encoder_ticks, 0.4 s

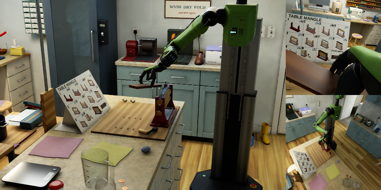R joints -13 48 118 -98 124, 392 -478 243, 40 -14 -91, -21 -98 6, 51, tips 16 12 124, 24 78 125, 7 78 125, -10 43 56. Torso joints 942. Base. Camera 2238 272 889, -87 -36 -34, -38 92 -1
1903,2597,3386,935,3464,51,16,12,124,24,78,125,7,78,125,-10,43,56,942,0,0,2048

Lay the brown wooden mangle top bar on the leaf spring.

1843,2602,3532,855,3330,36,17,35,120,23,67,124,6,67,122,-10,43,56,942,0,0,2048
